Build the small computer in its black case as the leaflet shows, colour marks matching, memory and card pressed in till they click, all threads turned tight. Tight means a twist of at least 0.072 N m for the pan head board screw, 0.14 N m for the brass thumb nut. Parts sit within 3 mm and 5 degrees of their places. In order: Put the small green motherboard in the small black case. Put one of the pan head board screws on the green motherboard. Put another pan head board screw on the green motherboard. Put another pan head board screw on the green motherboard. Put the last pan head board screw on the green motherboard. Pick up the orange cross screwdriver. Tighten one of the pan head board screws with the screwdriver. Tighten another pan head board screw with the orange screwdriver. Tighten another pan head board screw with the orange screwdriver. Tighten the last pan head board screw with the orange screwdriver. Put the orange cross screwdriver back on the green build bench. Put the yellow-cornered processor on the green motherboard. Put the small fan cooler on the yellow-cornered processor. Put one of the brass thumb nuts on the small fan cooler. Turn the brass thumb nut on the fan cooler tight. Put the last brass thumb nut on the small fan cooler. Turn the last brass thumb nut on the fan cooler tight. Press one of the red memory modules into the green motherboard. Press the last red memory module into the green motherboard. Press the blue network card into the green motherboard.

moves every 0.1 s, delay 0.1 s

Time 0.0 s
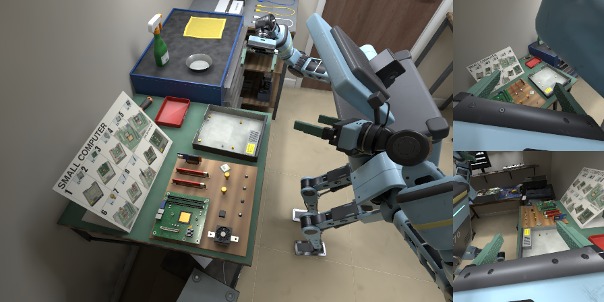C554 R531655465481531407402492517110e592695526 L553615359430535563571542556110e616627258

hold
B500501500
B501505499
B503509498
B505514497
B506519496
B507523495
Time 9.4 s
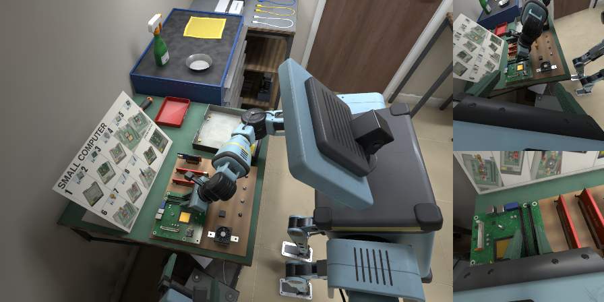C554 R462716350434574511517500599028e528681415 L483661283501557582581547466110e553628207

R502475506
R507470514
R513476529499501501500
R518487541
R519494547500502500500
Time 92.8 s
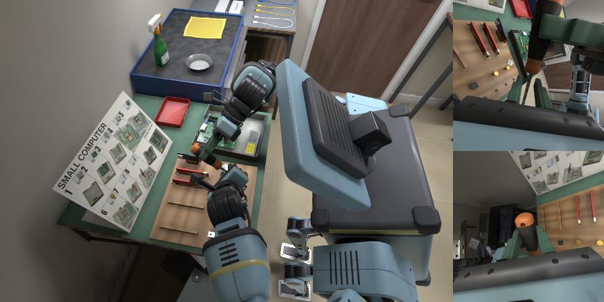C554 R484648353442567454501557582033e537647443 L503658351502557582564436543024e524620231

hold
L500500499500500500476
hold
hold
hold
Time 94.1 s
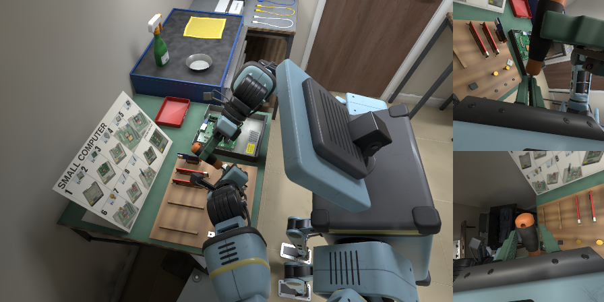C554 R484647354442567454502557582046e537647443 L503658351502557582564436543005e524620231

L499501499500501502500
L497502498500503505500
L494504497500507510500
L489507496501512517500
L484508495501517523500
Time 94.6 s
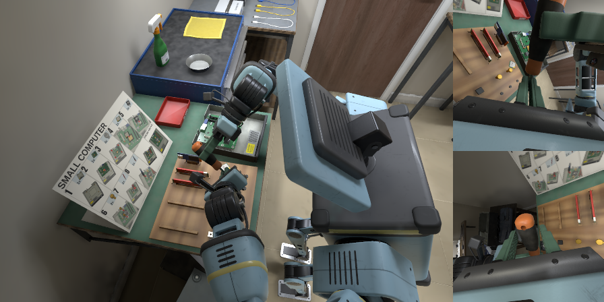C554 R484647354442567454502557582046e537647443 L501660349502557582577447535005e522624230

L479508495500520529500
L475505497500522533500
L472502500501524535500
L471499502501525535500
L472496504500524534500e486518512
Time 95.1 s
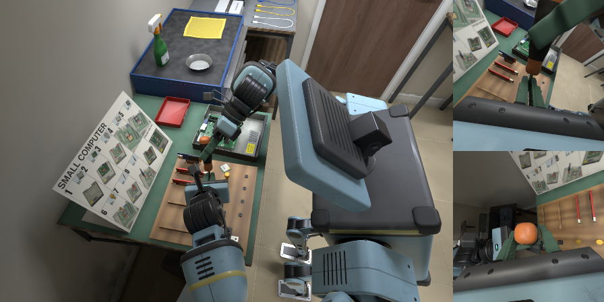C554 R484647353442567454502557582046e537647443 L487662348502557582600503496005e516635231

L475492506500522531500e487514514
L480491507500518526500e489510514
L485491507500514520500e493504511
L490493505501510514500
L495496503501505508500
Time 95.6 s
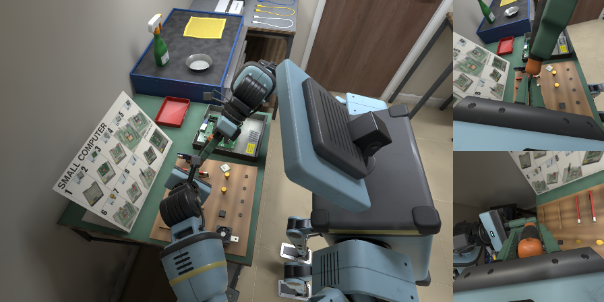C554 R484647354442567454502557582046e537647443 L477658351502558582583545467005e510640238

hold
R500500500500500500460 L500499500
R500500500500500500460
R500500500500500500460
R500500500500500501466
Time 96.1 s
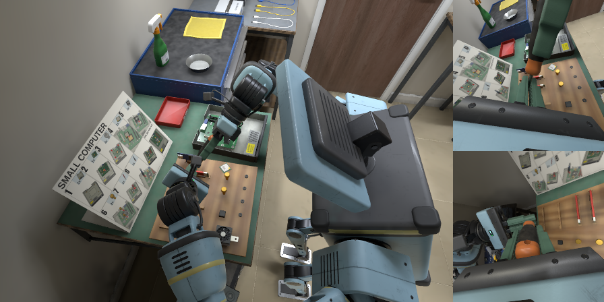C554 R484647354442568454502557582033e537647443 L477657351501557582581547466005e510640238

hold
hold
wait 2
L500500500500500500519
hold
hold
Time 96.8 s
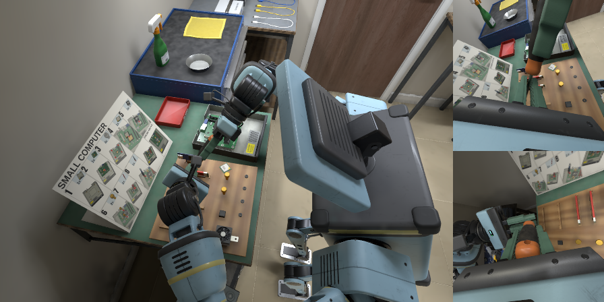C554 R484647354442567454501557582033e537647443 L477657351501557582581547466023e510640238

hold
L500497495500500500503
L500491487
L499484477500500500504
L499478469
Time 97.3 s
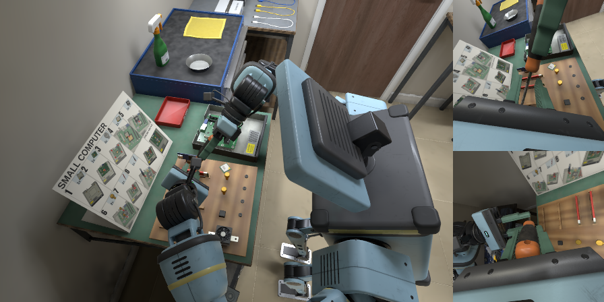C554 R484647354442567454501557582033e537647443 L477654346501557582581547466031e513639234

L499476466499500500504
L499477467e511500483
R500500500 L499480473e508500488
L499487480500500499500
L499492488
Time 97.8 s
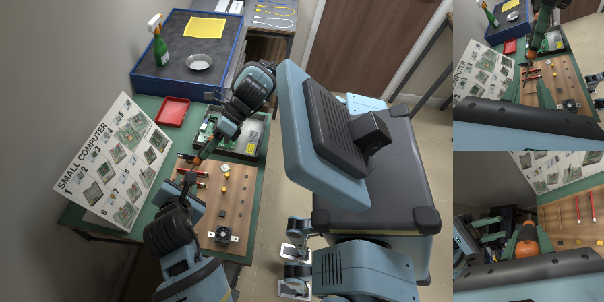C554 R484647354442567454501557582033e537647443 L477643330501558582581547466035e518638226

hold
L500499500
hold
hold
R502502505507493502500
R505505512515486505500
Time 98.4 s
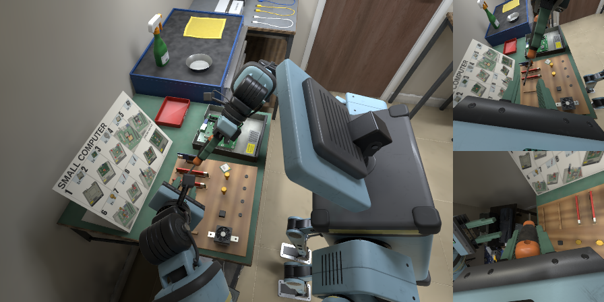C554 R485648354442567454500556583033e537647444 L476642329501558582581547466035e519638226

R507509519521479508500
R508511522526473510500
R509511523528470509500
R510511524528468509500
R509511524527466508500
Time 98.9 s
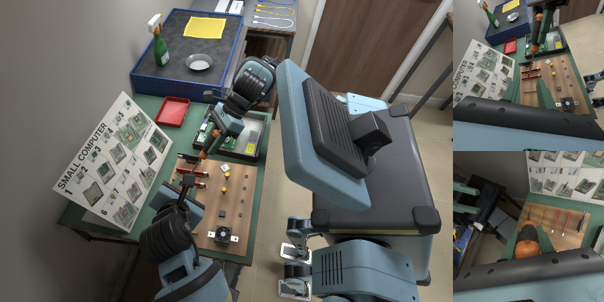C554 R489653365451578461453513587033e542646450 L476642329501558582581547466035e519638226

R509511524526465508500
R509511524525465507500
R510511525524465506500
R510511525523463505500e508500509
R509511524522462504500e508500509
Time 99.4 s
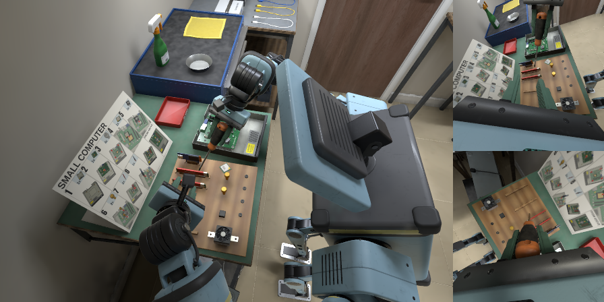C554 R494659378462588471410473536033e546647455 L476642329501558582582547466035e519638226

R509511524521461503500e506502508
R509512525520461502500e506504507
R509510524519461502500e507503508
R510510524518460501500
R510510524516460500500e510497509
